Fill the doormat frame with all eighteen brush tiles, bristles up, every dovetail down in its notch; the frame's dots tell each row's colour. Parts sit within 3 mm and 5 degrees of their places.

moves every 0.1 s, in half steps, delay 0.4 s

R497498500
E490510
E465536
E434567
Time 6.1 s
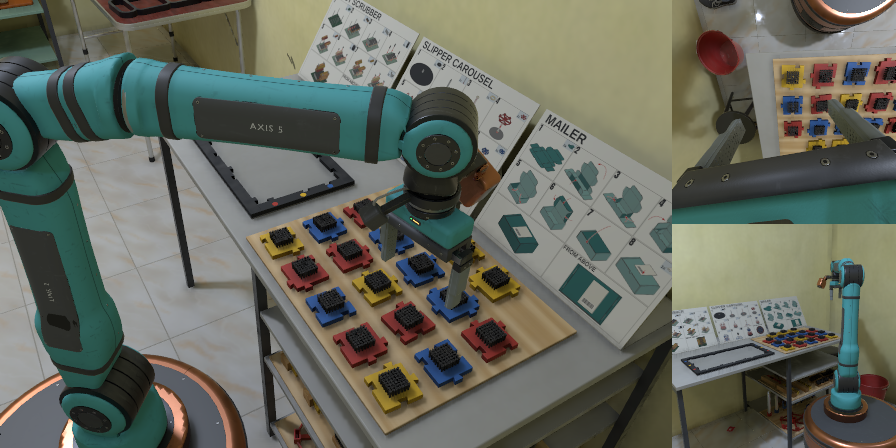C540 R532652394500600500434500575110

E410591
E406595
E425576
hold
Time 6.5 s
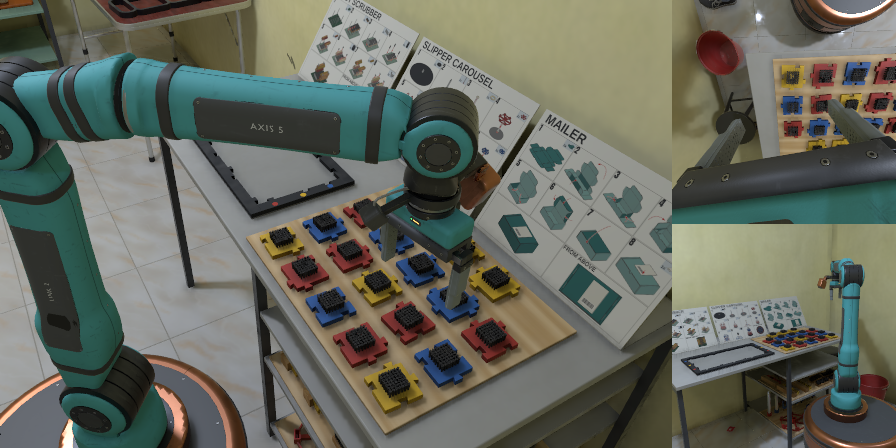C540 R532652394500600500434500575110

hold
hold
hold
hold
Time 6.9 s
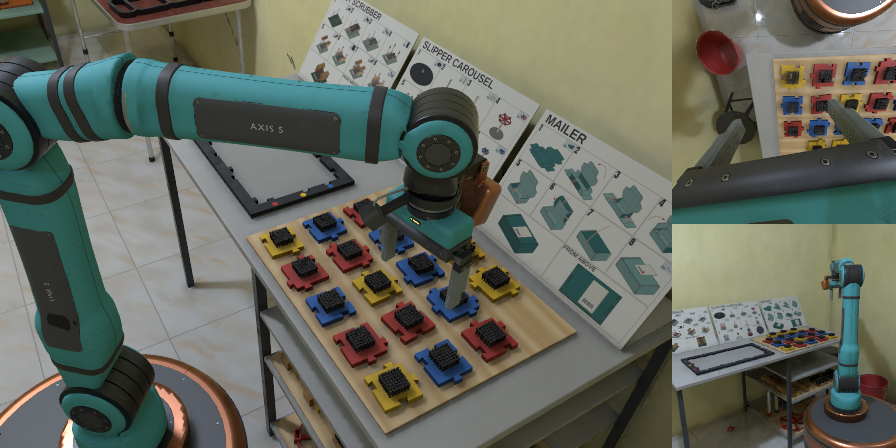C540 R532652394500600500434500575110

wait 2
R504510514500494500460
R513526530500486500460
R525550554500470500460
R535566571500458500479
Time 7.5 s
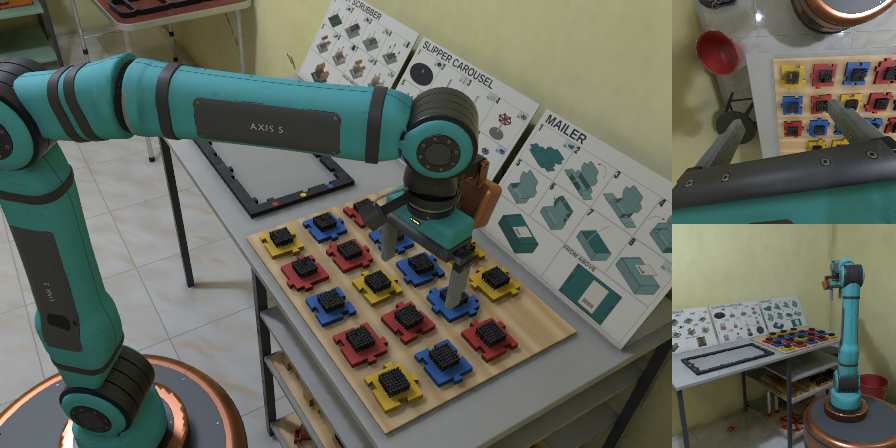C540 R532652394500600500434500575110

R542582585500446500500
R548590596502440499500
R550596600502436499500
R549596603502436499500
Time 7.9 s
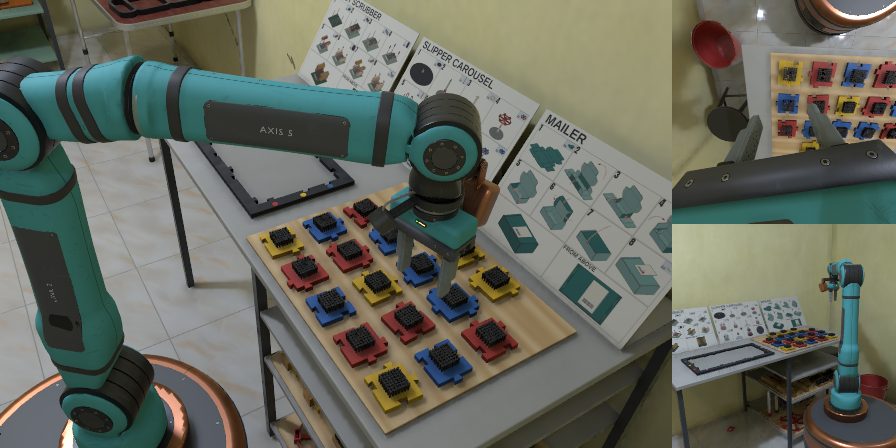C540 R535658400499600500426500568057

R550598602502436499500
R550598603501436497500
R550596601501436498500
R550594600502436498500
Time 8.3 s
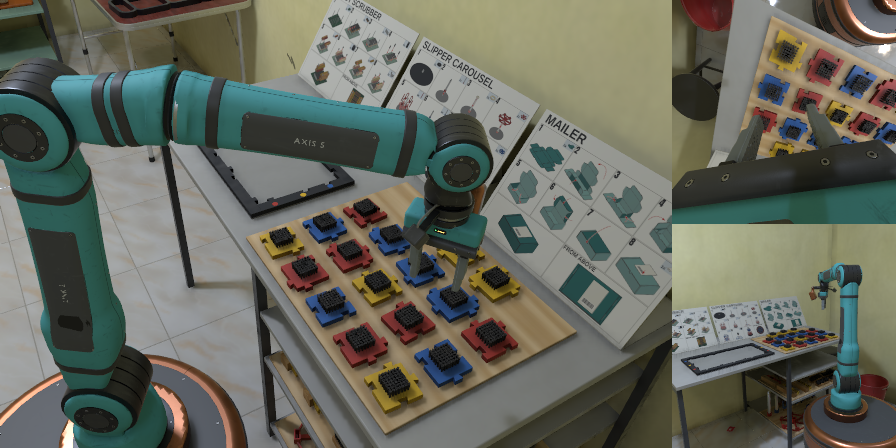C540 R544674416499600499407500538057

R545588592502436500500
R541580582502436500500
R533568567500440500500
R526560554500446498500
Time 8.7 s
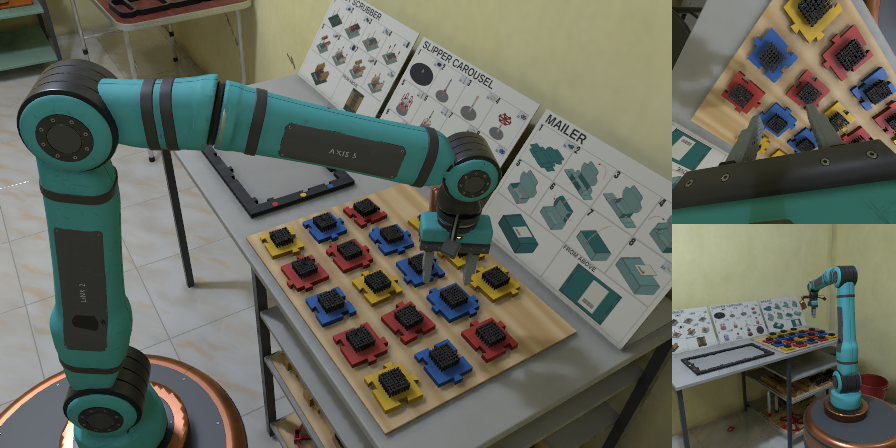C540 R553691434500600499400500501057

R518548540501460498500
R512538527501472498500
R505522516
hold
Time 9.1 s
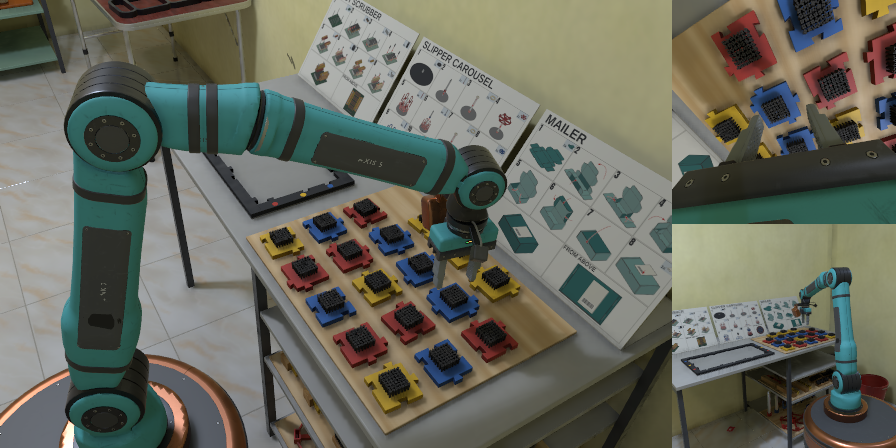C540 R559703446500600500405500468057

hold
hold
hold
hold
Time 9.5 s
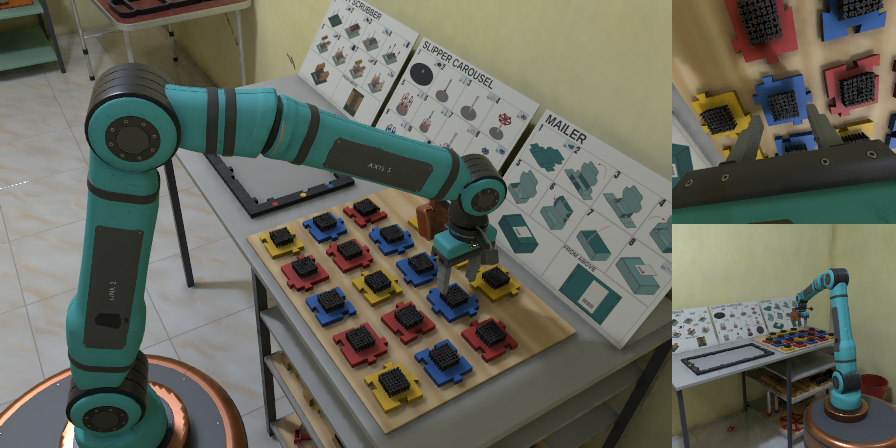C540 R563711452500600499414500450057

hold
R496496500
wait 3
R498520499500498500500
R499542497
R499554497
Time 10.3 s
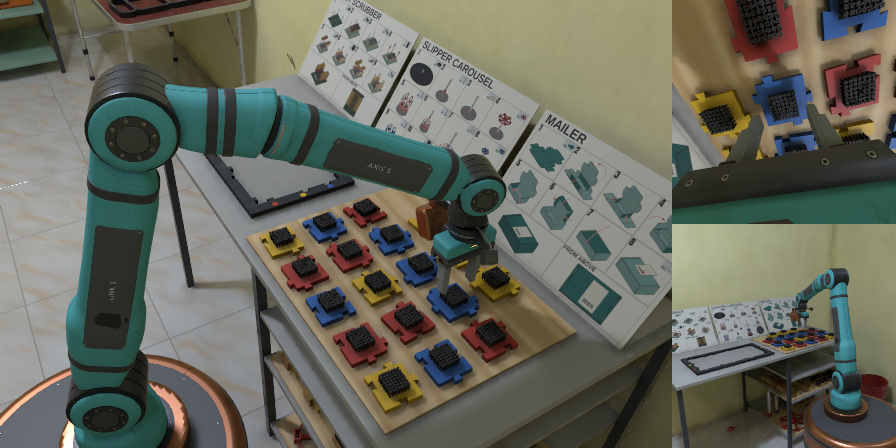C540 R562711452500600500414500450057

R500544500
R497526501
hold
hold
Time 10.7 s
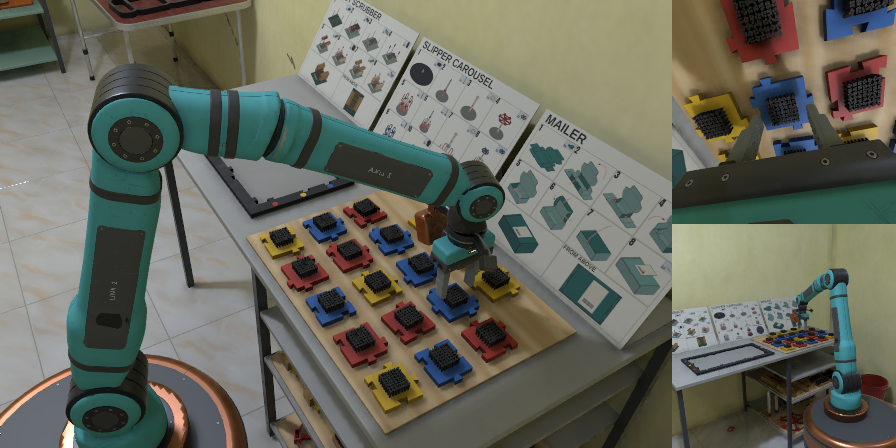C540 R562716452500600500414500449057

R498498499500500500460
R498498499500500500460
R497498501500500500460
R497496501500500500490
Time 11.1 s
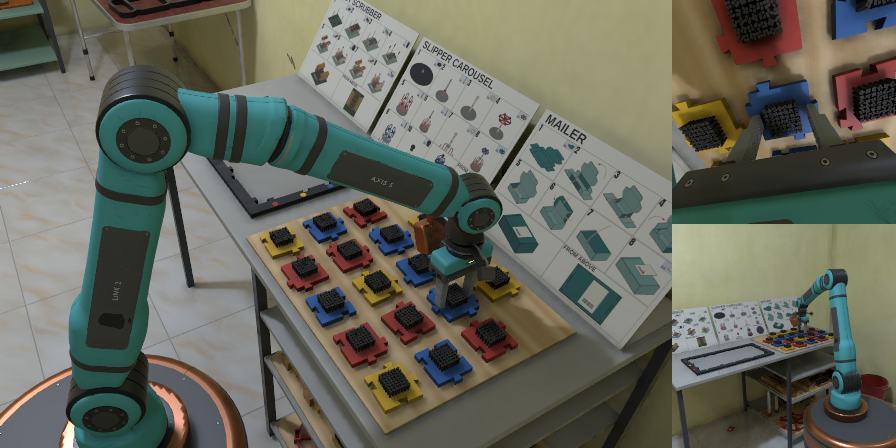C540 R562721452500600500414500449057

R497496501500500500490
R500496500500500500490
hold
R497498501
hold
